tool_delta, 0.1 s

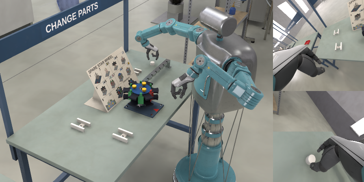R 142 1293 2500, 0 100 0, 100 0 -1, 29, tips 15 17 124, 15 77 125, 6 44 74. L 225 1001 1516, 0 100 0, 97 0 26, 6, tips 15 -32 124, 16 -62 125, 6 -44 74. Base. Camera 1348, 1 54 84, 100 -1 0

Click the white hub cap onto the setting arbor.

R500500516500500500499t500500500i500500500m500500500 L500500500500500500501t500500500i500500500m500500499 B500500500
